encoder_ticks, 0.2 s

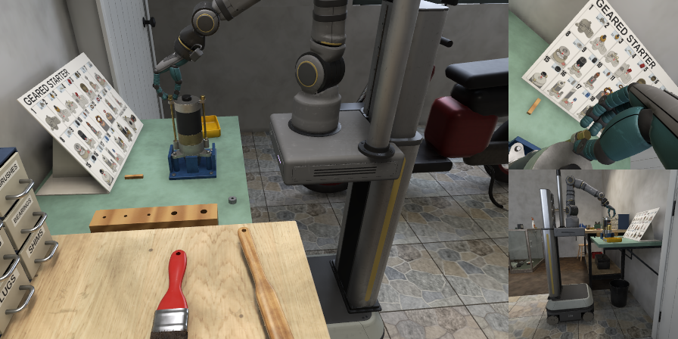R joints 52 -11 51 128 1 23 12, 454 2 1045, 0 -1 -100, 98 -20 0, 14, tips 13 26 105, 20 53 105, 6 53 105. Torso joints 578. Base. Camera 323 920 1379, -8 -84 -53, -100 10 0
2635,1925,2623,3500,2058,2307,2182,14,13,26,105,20,53,105,6,53,105,578,0,0,2048

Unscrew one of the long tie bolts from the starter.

2649,1922,2640,3499,2042,2310,2223,14,13,27,105,20,53,105,6,53,105,578,0,0,2048
